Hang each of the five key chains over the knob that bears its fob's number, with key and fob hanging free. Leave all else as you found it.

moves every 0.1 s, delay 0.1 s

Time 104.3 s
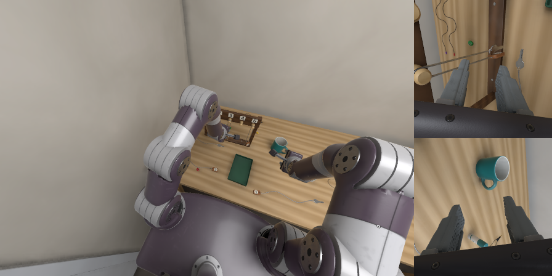C553 R599655337530571564531429564057e568552272 L529668384534574558460567437039e494563324

L457533517495504515500
L459531517492504515500
L460529516488503514500
L467524512488502511500
L477515509491501507500
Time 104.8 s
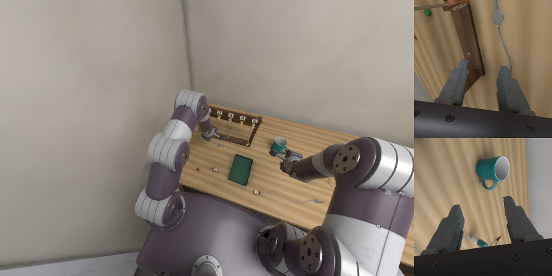C553 R599655337530571564531429564057e568552272 L506687394515589544438543434042e487574336

L484509507494500504500
L487508504494500503500
L488508504494501502500
L487508504495501502500
L482513506492501504500
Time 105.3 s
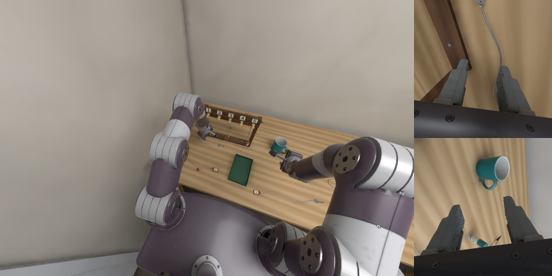C553 R599655337530571564531429564057e568552272 L499693397510594533435531431042e483581341

L473520510487501505500
L468524513484502505500
L468526513484502505500
L475524509487502503500
L485521504492501502500
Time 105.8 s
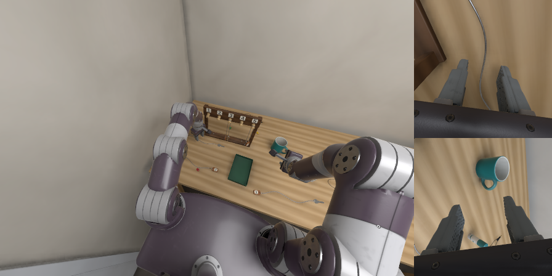C553 R599655336530571564531430564057e568552271 L484705403502600507431507428042e476597349

L493513501497501501500
L497505500
hold
hold
hold
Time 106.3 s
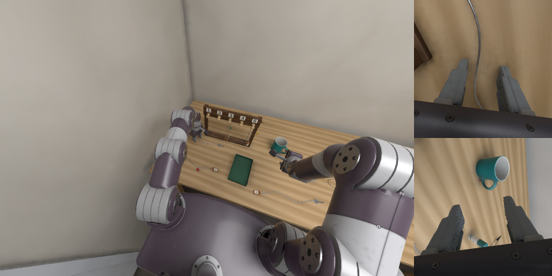C553 R599655336530571564531429564057e568552271 L481710404502600502430502429042e473607351

L500502499
L500504499
L500505499
L500504500
L500504500
L500504499
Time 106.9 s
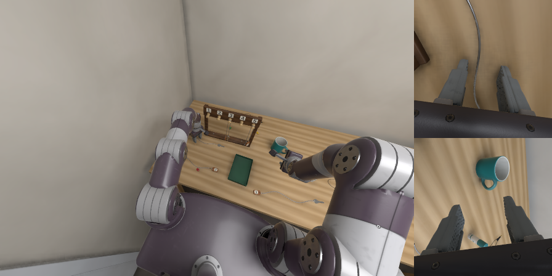C553 R599655337530571564531430564057e568552271 L481713404501600502430502429042e474609351

L500499499
hold
hold
hold
hold
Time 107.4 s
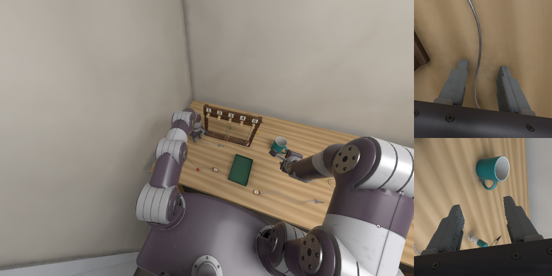C553 R599655337530571564531430564057e568552271 L481713404501600502430502429042e474610351

hold
L500499499500500500460
L500499498500500500460
L500500499500500500465
hold
hold
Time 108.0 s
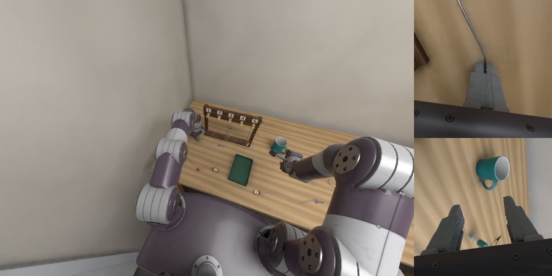C553 R599655337530571564531430564057e568552271 L481713404501600502430502429002e474610351

hold
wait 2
L500488499503498499500
L500474499507496499500
L500459499511494498500
L500450498513493498500
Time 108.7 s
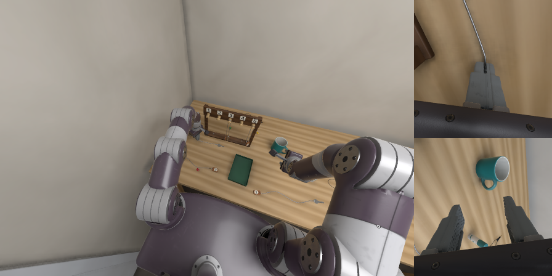C553 R599655336530571564531430564057e568552271 L481708404502600507432506427002e474602350

L500446499514492497500
L500445500514492497500
L500445500514492496500
L500445499515492495500
L501445499515492495500
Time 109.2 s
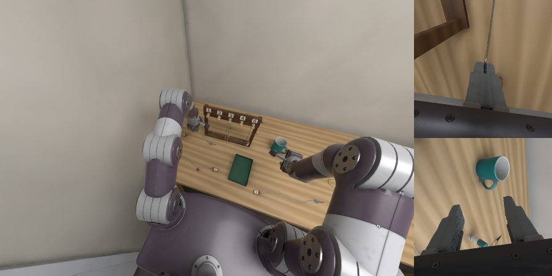C553 R599655337530571564531430564057e568552272 L481681404505594533443530423002e473574340

L503445497514493495500
L508448492514493493500
L515451486513493491500
L525461478510495490500
L533472471507497490500
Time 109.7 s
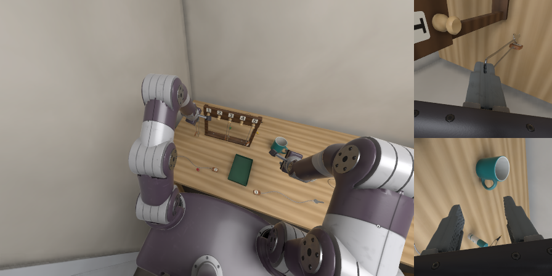C553 R599655337530571564531430564057e568552272 L484653401509581558459556428002e472553322

L539484467503499490500
L542493464500500490500
L544498465499502490500
L545500467498503490500
L548501471497502489500
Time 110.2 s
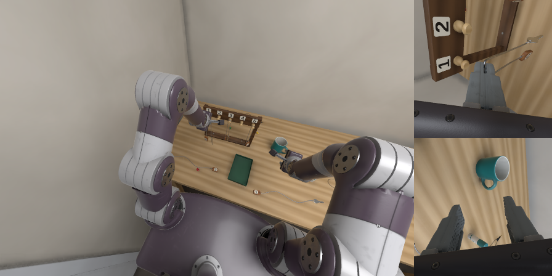C553 R599655337530571564531430564057e568552272 L504645384521574563472567431002e477546309

L550501477496502489500
L553501486495501489500
L553501496494500489500
L549501504495498490500
L543501508496498492500
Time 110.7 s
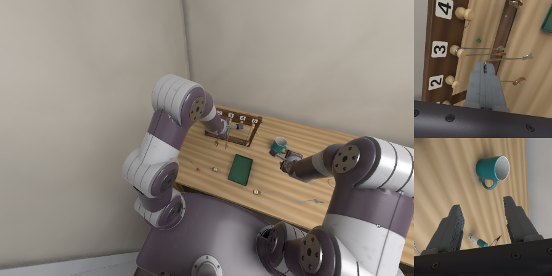C553 R599655337530571564531429564057e568552272 L530646375536573558484566426002e487548307

L536500511496498493500
L529500513497498495500
L519500515
L512500517
L507500518501500500500
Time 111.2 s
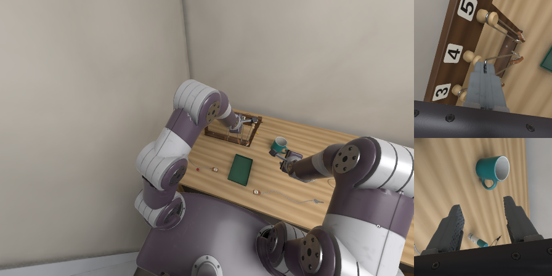C553 R599655337530571564531430564057e568552272 L546646381541573555493562422002e494553312

L506501516
L504501513
L503502510501500501500
L501501505
hold
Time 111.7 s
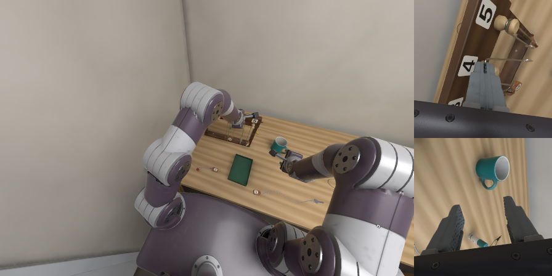C553 R599655337530571564531430564057e567552272 L550647389541573555493563422002e497558317

L499499499
hold
hold
hold
hold
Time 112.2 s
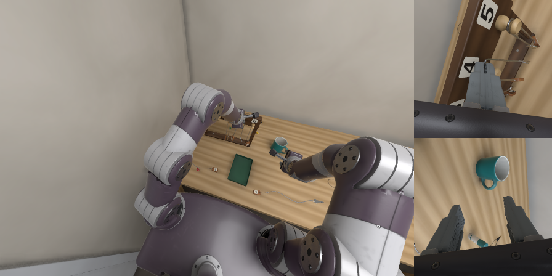C553 R599655337530571564531430564057e568552272 L550647390540573556492563423002e497558317

hold
L499499499
hold
hold
hold
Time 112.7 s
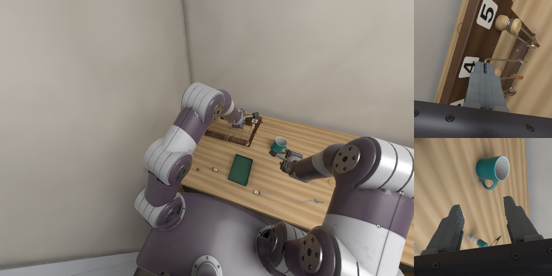C553 R599655337530571564531430564057e568552272 L550648390540573556492563423002e497558317

hold
hold
hold
hold
hold
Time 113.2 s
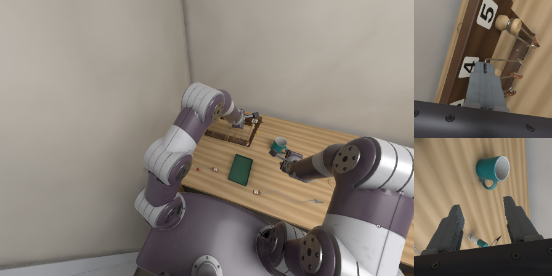C553 R599655337530571564531430564057e568552272 L550648390540573556492563423002e497558317

hold
hold
hold
hold
hold
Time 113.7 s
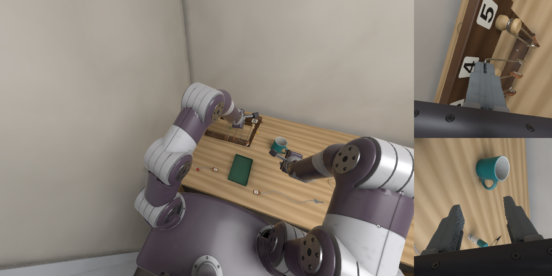C553 R599655337530571564531430564057e568552272 L550648390540573556492563423002e497558317

hold
hold
hold
L499499499500500500511
hold
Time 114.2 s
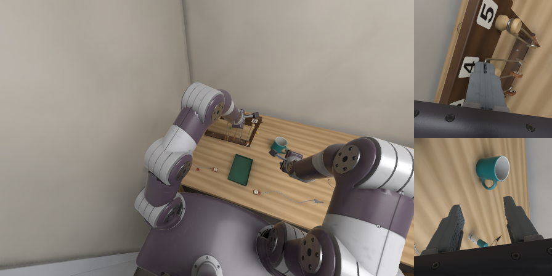C553 R599655337530571564531430564057e568552272 L550648390540573556492563423002e497558317

L499499498
L496495490500500499500
L492491478
L483492468500502501500
L475498463501504503504
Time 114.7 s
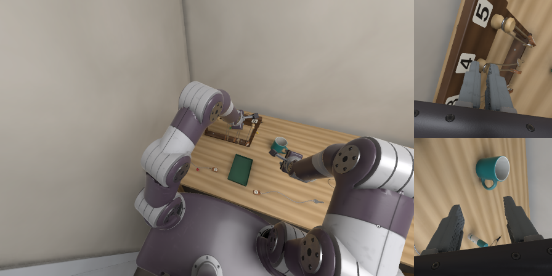C553 R599655337530571564531430564057e567552271 L549647388540573556493563423013e495555314

Re500500500 L468510469504507507500e490488491
L464523481506509511503
L463530489506510513500
L461533491506511514500
L461532490506511514500
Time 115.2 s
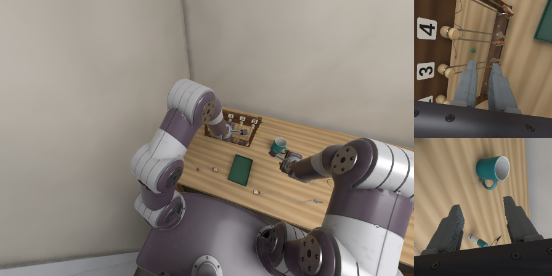C553 R599656337530571564531430564057e568554272 L533654373537574556474566430020e491552312

L460532489506510514505
L460533489503509515500
L459534490500508515500
L459534490496507515500
L459534490493505515500
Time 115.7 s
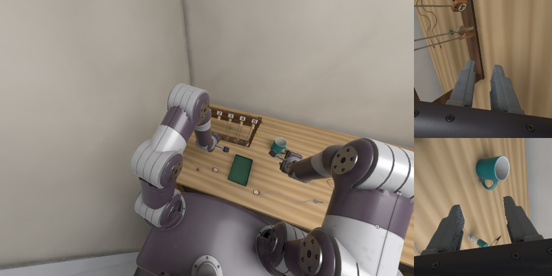C553 R599656337530571564531429564057e568553272 L512672368528579555445560442025e488560320

L461533490490504514500
L463531490487503512500
L465528490485502511500
L466527491484501510500
L466527492483500508500
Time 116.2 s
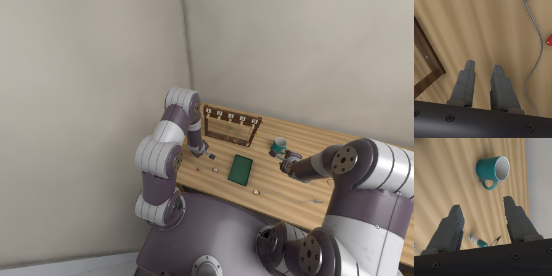C553 R599656337530571564531429564057e568553272 L493689364513591539429536439025e481569330

L466528492483500507500
L468528492484500505500
L471526492485500504500
L478523494488500502500
L486519497493500501500
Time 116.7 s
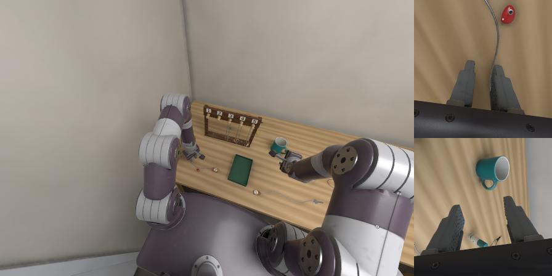C553 R599656337530571564531430564057e568553272 L475706359501600507426505433025e472580340

L493512498
hold
L500500499500500500500
hold
L500499499
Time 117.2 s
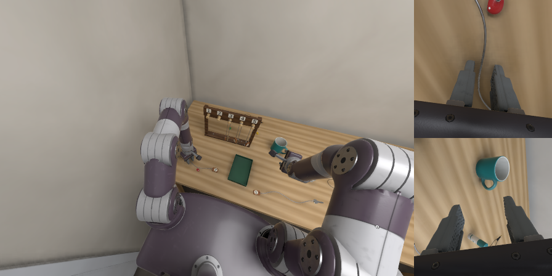C553 R599656337530571564531430564057e568553272 L471712358500600500426500433025e469586343

hold
L501500500
L502503500
L501504500
L500504500
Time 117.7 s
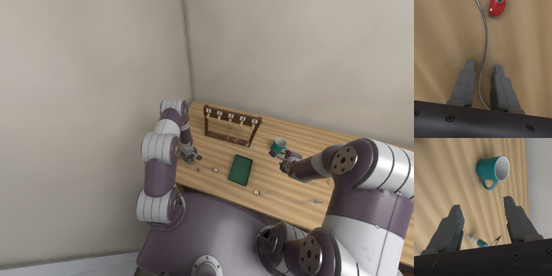C553 R599656337530571564531430564057e568553272 L471713358500600500426500433025e470587343

L500505500
L500505499
L500505499
L500499499
hold
